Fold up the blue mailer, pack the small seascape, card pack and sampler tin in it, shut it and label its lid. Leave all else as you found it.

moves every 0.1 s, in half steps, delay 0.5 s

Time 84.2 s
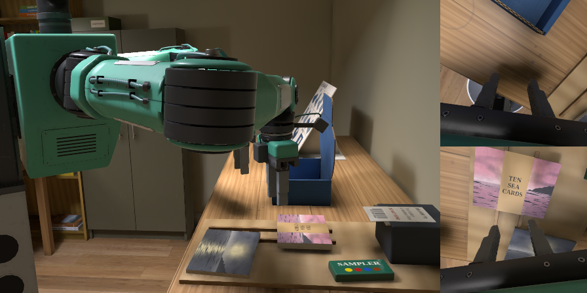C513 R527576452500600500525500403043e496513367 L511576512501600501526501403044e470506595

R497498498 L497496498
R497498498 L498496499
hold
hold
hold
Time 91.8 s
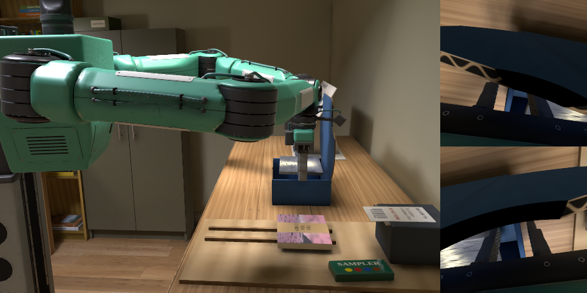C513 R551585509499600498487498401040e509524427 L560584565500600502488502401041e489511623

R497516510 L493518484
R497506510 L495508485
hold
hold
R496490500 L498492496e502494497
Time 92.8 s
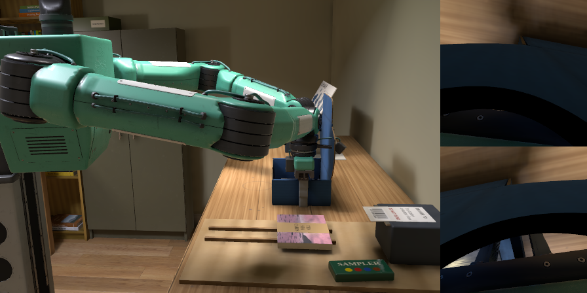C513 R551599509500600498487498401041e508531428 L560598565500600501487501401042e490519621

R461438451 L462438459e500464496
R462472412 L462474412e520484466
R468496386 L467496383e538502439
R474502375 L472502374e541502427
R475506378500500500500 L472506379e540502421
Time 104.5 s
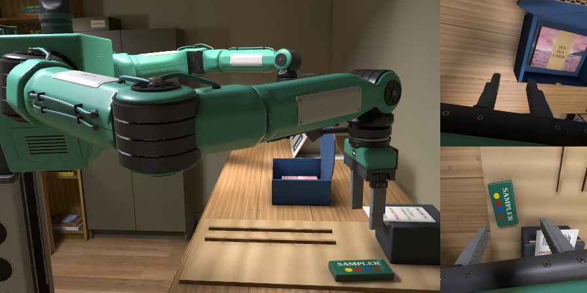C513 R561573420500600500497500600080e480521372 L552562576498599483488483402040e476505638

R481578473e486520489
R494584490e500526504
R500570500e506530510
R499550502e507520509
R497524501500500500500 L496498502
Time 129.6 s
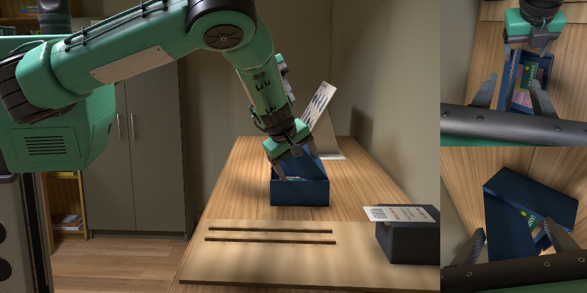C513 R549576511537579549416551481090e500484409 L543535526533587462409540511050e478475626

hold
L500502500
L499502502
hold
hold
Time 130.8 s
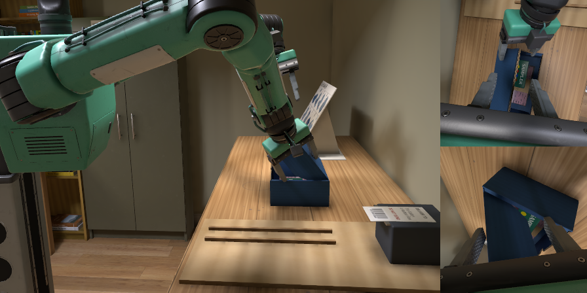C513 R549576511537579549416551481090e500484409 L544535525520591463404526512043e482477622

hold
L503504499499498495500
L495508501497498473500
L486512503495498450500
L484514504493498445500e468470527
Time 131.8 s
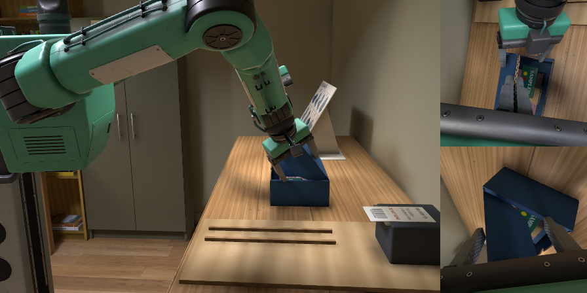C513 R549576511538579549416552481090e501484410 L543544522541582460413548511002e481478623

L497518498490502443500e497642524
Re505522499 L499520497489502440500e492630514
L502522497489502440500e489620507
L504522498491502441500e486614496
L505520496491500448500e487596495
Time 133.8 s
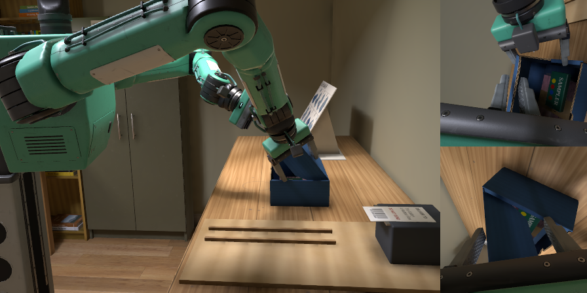C513 R549576511537579549416551481090e500484409 L539548523578544456453588505016e479505636

L501502498
hold
hold
hold
L500500500500500500481
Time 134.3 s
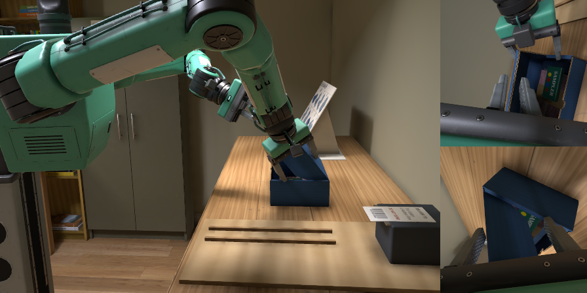C513 R549576511537579549416551481090e500484409 L532544527578544456453588505019e474503641

hold
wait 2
L502502492500500493500
L509506477500502481500
L508512475500502481500
L502520485499500490500
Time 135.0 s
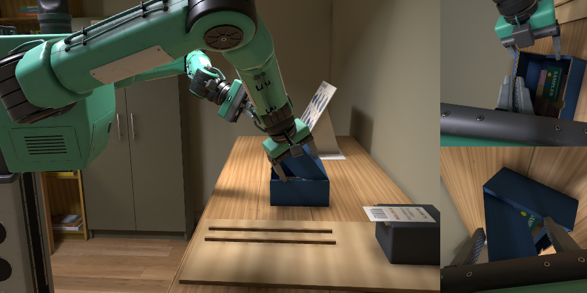C513 R549576511537579549416551481090e500484409 L532544527578544456453588505000e474503641

L497530493
L498544496e508526495
L501554498
L508556498
R497524501495500497497 L514556497
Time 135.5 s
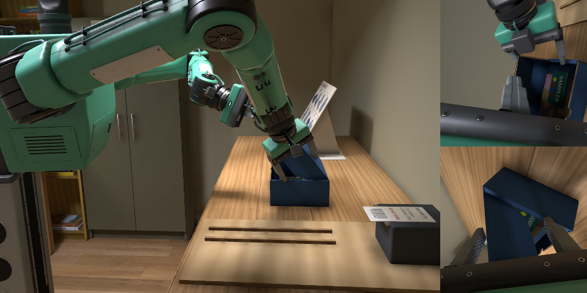C513 R549576511537579549416551481091e500484409 L533546524582537455462592505000e477508638

R496526500489500498500e511522509 L516556496
R494526499486500501492e512520514 L516554496
R493528500485502502500e513514522 L511554497
R493528500482502503491e514510531 L508548498
R491528499481502505500e512498535 L508544498
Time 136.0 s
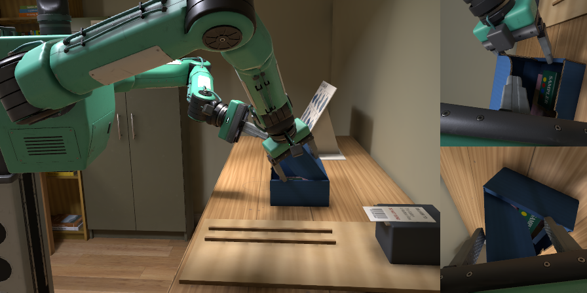C513 R549575511538579549416552481091e500484409 L532557523582535455463593505000e478517637

R494524499485500502500 L508530498
R494522499492500502500 L503516499
L500506500
hold
hold
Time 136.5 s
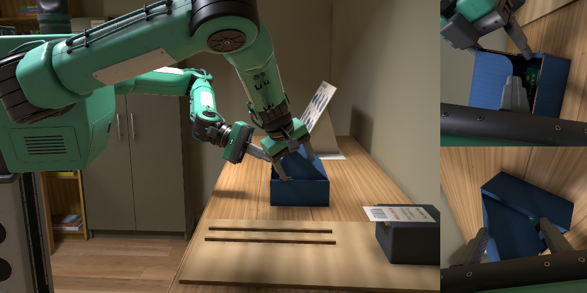C513 R548577511537584539416548477077e502485412 L534572523582536455463593505000e478527635

R494524499497494512490
R491530499497490524490 L500502500
R489534498499488530490 L500502500
R492532498500488531494 L502498501
R491532499502490536500 L494492506
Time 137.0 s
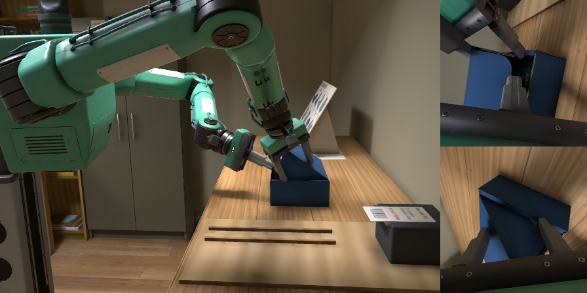C513 R548577511536587534415546475075e502483416 L535576523582535455463593505000e478530635

R491532499502492540496 L484484511
R491528499502494540500 L480482514
R493522500503496539500 L476484513
R491520499504498540500 L473484514e488486516
R493516500505500535500 L474486512
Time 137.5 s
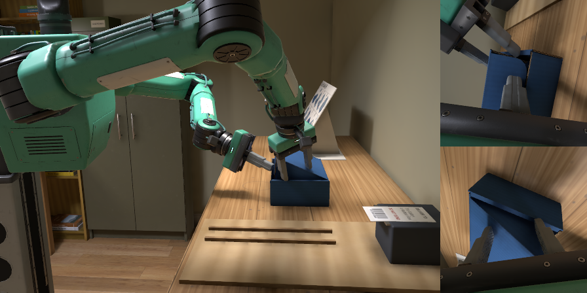C513 R548579511515592538410528467062e504489414 L533577523582536455462593505000e478530635

R491514499501500522500 L484490507
R491518499498500511500 L496498502
hold
hold
R491498499496498500500e502492508 L504462500502500520525
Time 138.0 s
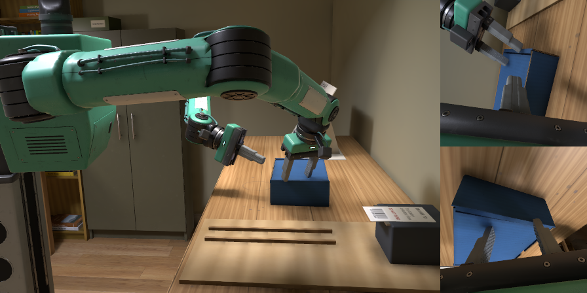C513 R547582511481589542407498463059e506504415 L528572527582535455463593505000e474528639

R490474497495498497497e500472504 L512430507504500540532
R493446484496502495500 L523442528505502547500
R495430469494504494487 L533476554504504549511
R499442455492508490500 L537492564501506545500
R507472437489514484500 L538500562500504539500
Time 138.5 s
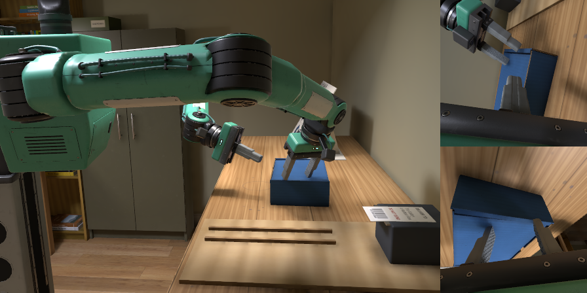C513 R547581511478588542407494463059e507505415 L527569527580540455457590506001e474522640

R514490425487518478500 L537506559500502535500
R516494419485520475494e469454458 L540506558500504535500e491482504
R515496416483522474500e467452462 L539506560499504537500e497536512
R517496417483522474500e466456463 L536506565500506539504e506558510
R519496405482526468500e462460459 L540508573501506542500
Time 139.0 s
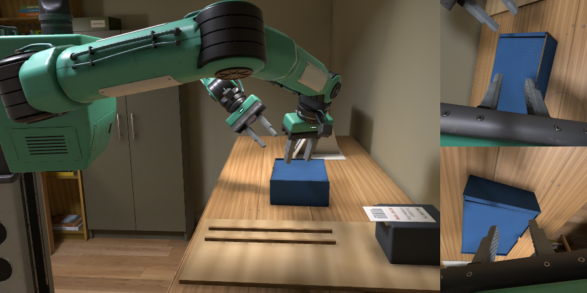C513 R547569504486591538405499468046e503495410 L535561539557568454427567509034e469497645

R524498386480530460500e457490439 L547508581499506548500
R524500377482530457500e456526425 L550504583500508551500
R523500374483532458496e457540428 L550502581501508549500
R525500375483532458500e458544433 L533500554501504533500
R523498379483530458500e460556439 L510500522500502512503
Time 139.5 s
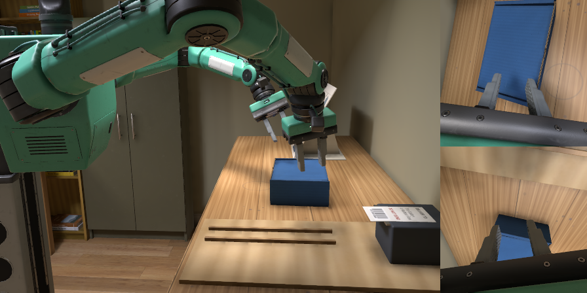C513 R553567478521595522403523489040e491480394 L548563560524584452407534513038e467498646

R512496417490520471500e471540459
R502496466495508488500 L496498500
hold
hold
hold
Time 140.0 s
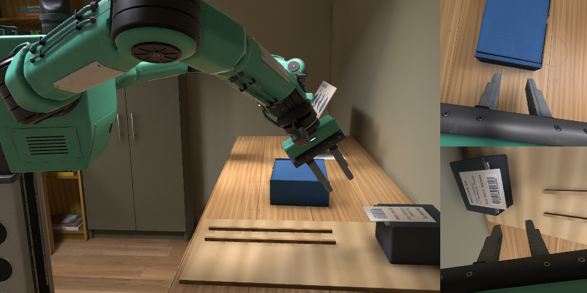C513 R559568447557582498418557507036e481487377 L559564577491586450402500517038e477502638

hold
R497498501
hold
hold
hold
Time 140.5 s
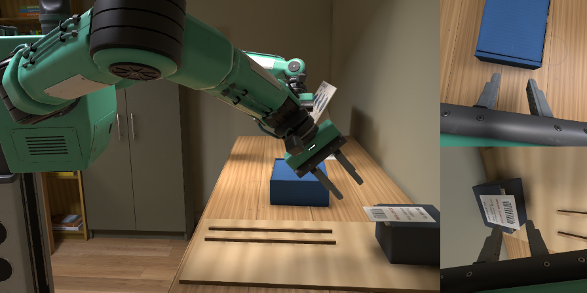C513 R561567440564577492424564510036e476492371 L558565577491586450402500518041e477502637

hold
L496496500
hold
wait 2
R515532498501500498496
R534562497501500498495
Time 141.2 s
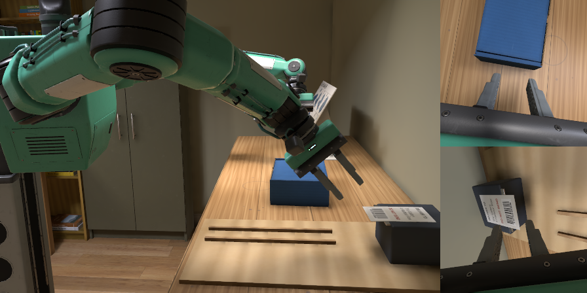C513 R561567440564577492424564510036e477492372 L558564577492587451402500518041e477502637

R543556495
R543530495498500499497e526510523
R530504497e518498517
R520486498500500500494e508494510
R510474499e505490508
R505468499
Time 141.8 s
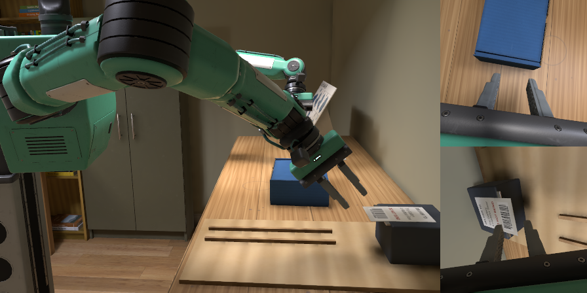C513 R564574440564576492424565510031e480496373 L558564577492587451402501518041e477502638

R501478498
R498492499
hold
R497498501500500500478
hold
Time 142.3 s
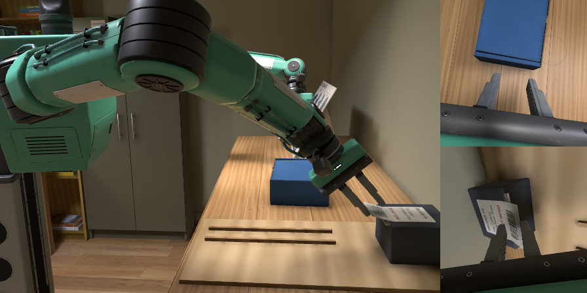C513 R572576439564576492424564510022e483496377 L558564577492587451402501518041e477502638

hold
hold
hold
hold
R503484499
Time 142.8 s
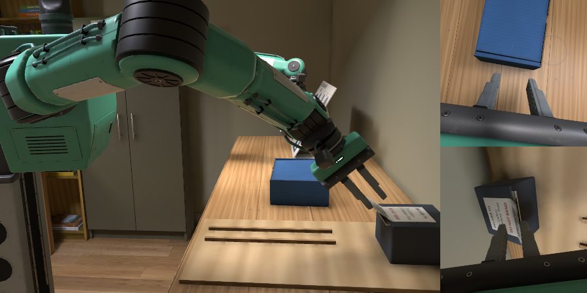C513 R573573439564576492424564510010e483495377 L558564577492587451402500518041e477502638

R507468500 L498498499501500503500
R507446500
R502430501
R495416513e492462505 L497498501
R491418532e501458517
R484446562e522468537
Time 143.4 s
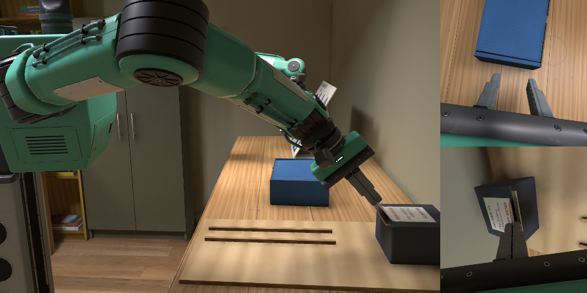C513 R573572439564577492424564510000e482494377 L558564577492587451402500518041e477502638

R479476590501502503500e540478554
R478494603e551484570
R479502606e551488575
R476504607499502502500e551490579
R475504604501502503500e547494581
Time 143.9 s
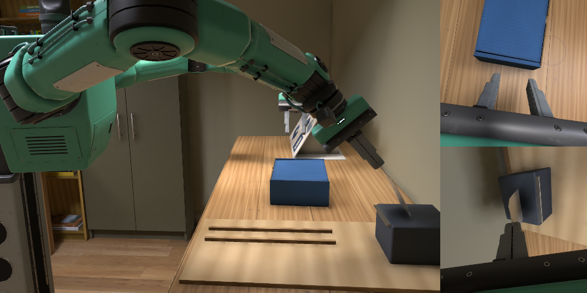C513 R574554442564576492424565510000e480486377 L558564577490587451402499518041e477502637

R475504604e543496584
R476504602e539498586
R476504602501502503500
R478504599
R478502596
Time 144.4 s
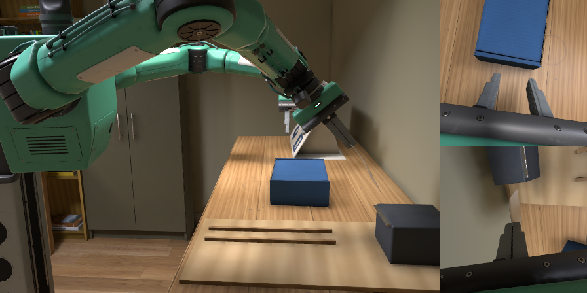C513 R568551469563578491423563511000e492480395 L558564577490587451402499518041e477502637

R478502592502500501500
R480502588502502501500
R480504588e512506589
R478504587
R481500579499500502500
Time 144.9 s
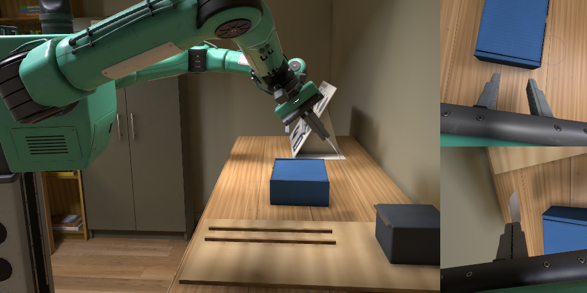C513 R562553498561579490422562512000e502480419 L558564577490587451402499518041e477502637

R488500548
hold
R498498496503500499500
hold
hold
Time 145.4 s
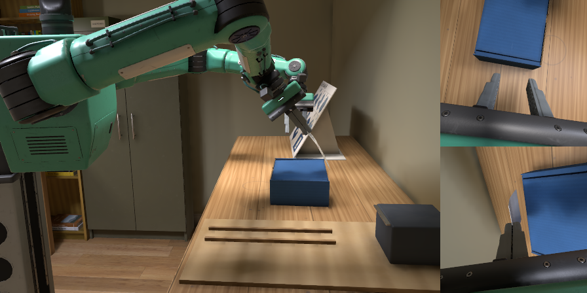C513 R557554524560579490422561513000e506481442 L558564577490586451402499518041e477502637

R489520498 L502502485501500498496
R478542498 L507506465501500498489
R468552499 L514512434
R461552503 L521518410500500500492
R463554504 L523520402e547512437
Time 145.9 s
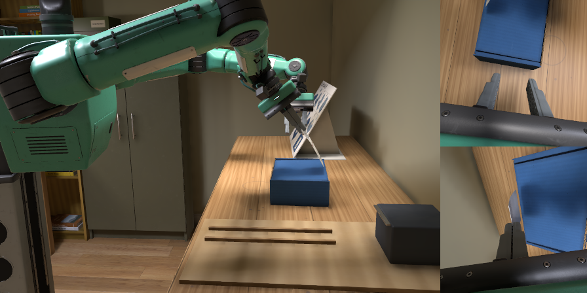C513 R556554530560580490422560514000e506482448 L558564577490587451402499518041e477502637

R468554502 L522520401499500497494e547506433
R478546501500502500500 L520520403
R488538500 L515520404
R496522500 L502522410500498500500
L485524419e520512458
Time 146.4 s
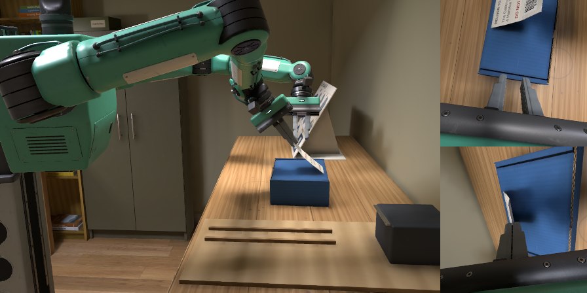C513 R549565531560580490422561514000e508486450 L562567564491587451402500518022e483504630

L472526434e516506470
L470528449500500500497e511510478
L480528472e504516489
L490524489e501516494
Re500498500 L497512498
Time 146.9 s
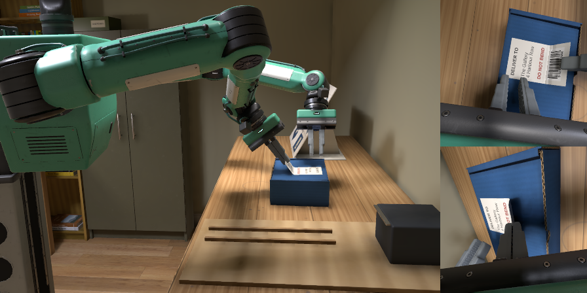C513 R545577532560580489422561514000e509493453 L567574538491587451402500518016e494507613

hold
hold
hold
hold
hold
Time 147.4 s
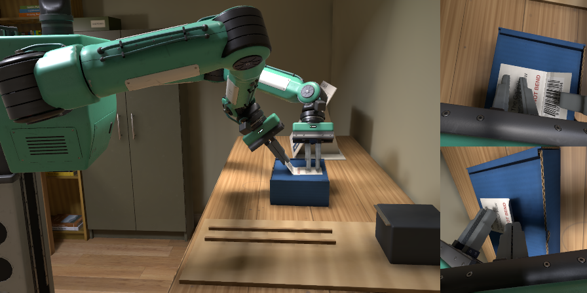C513 R545577532560579489422561514000e509493453 L562580527492586450401501517013e496508610

R498498499500500500518
hold
hold
hold
R486496501500500500503
R464496502
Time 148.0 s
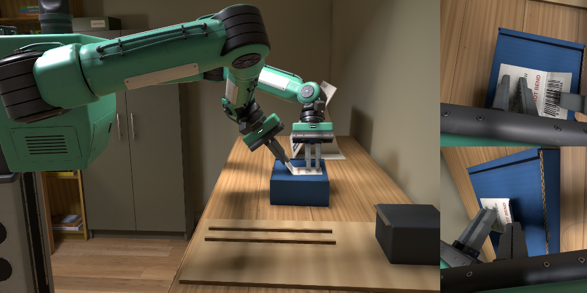C513 R545577532560579490422561514002e509492453 L562580527492586450401501517013e496508609

R439482508500500500526 L497506498
R420456513 L496496500
R421446511499500502518 L483488501
R438456507 L457478505
R460472504 L449486507
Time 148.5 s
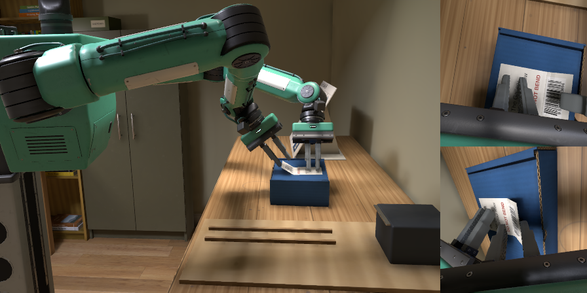C513 R542577532560579489422561514021e509492454 L562580527492586450401501517012e496508609

R483486501 L461508507
R498496499500500500500 L479520504
L491520499
R499500497 L497506498
L497494498
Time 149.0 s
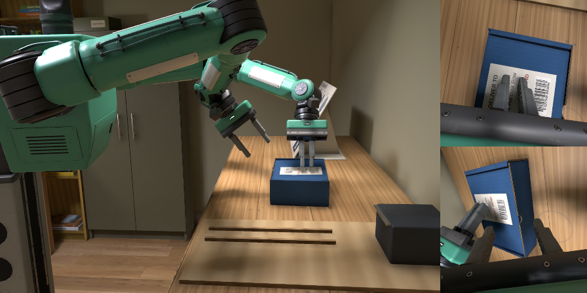C513 R524566535559580489422560514060e507485457 L555578528492587451401500517013e493506615

L483480501
L459466506e483470525
L449476507
L459502506
L478524501
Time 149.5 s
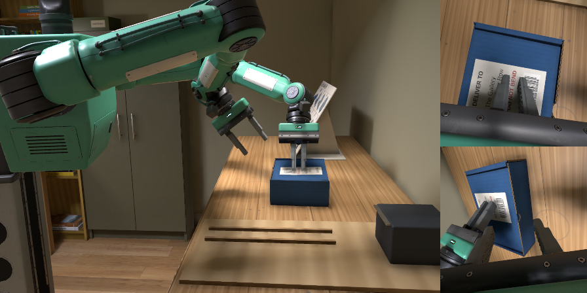C513 R524566535559580489422560514060e507484457 L552581528492587451401501517013e492507617

L491532499
L497528498
L498514496
hold
hold
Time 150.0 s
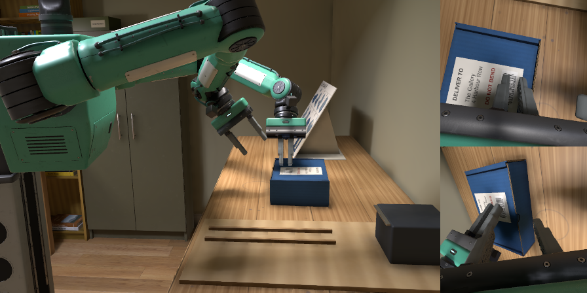C513 R523566536559580489422560514060e507484457 L543578530492587451401501517013e488502623

L498508496501500498500
hold
hold
R494490478501500498504 L498470499501500498503e497480501
R491482457501500498508 L499434509503500499516e491464507
R487476448 L509424543e478464524
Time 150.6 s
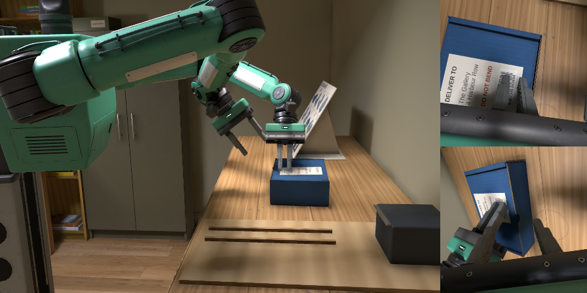C513 R524566535559580489421560514060e507485457 L543581530491586450402500518013e488505623

R487478448500500500504 L516440579505500499517
R489478452 L524454605505500499500
R489480452499500502504 L527466616505500499517e467494541
R488480449e491480453 L526470618505500499500e470492535
R488478449500500500504 L526468613507500500517e475494527
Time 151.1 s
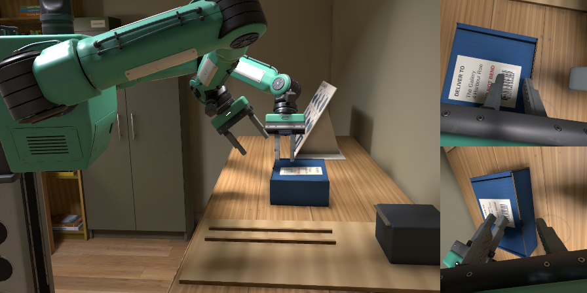C513 R523563528560579490422561515068e506481450 L544570534492587451402500518029e486499626

R488478449 L524468612507500500500e478494522
R491482453 L522470604505500499500e483498518
R494488471 L512482565
R497496489 L502494520
hold
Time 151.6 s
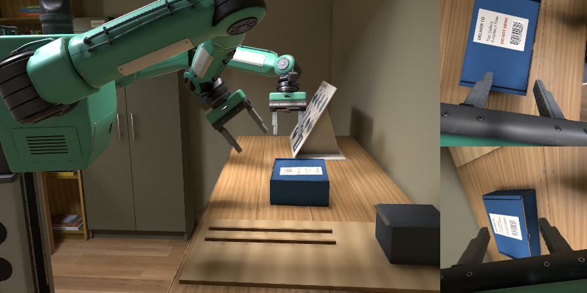C513 R520557516559580490421560514080e505477439 L550561563493589455402501518073e477496636

hold
hold
hold
L498498496
L499498495
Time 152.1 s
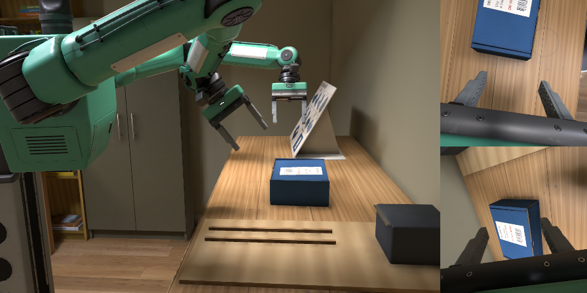C513 R519554508559580490421560514080e502474430 L554557581493590458402501518080e472496641

hold
hold
hold
hold
hold
hold
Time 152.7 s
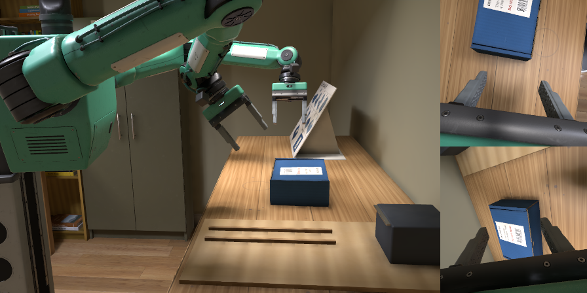C513 R519555508559580489421560514080e503474430 L554557581493590458402501518080e473495640

hold
hold
hold
hold
hold
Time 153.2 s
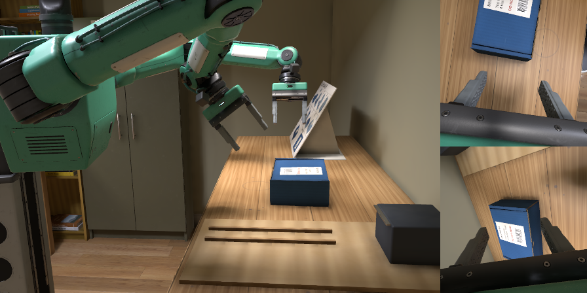C513 R519555508559580489421560514080e503474430 L554557581493590458402501518080e473495640

hold
hold
hold
hold
hold
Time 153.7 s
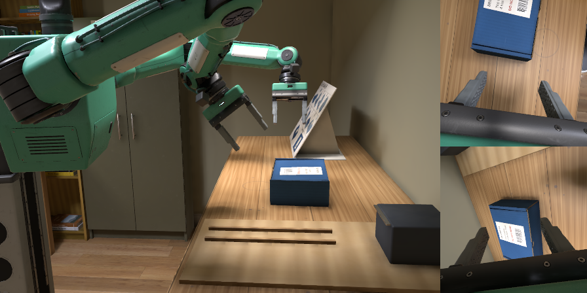C513 R519555508559580489421560514080e503474430 L554557581493590458402501518080e473495640

done
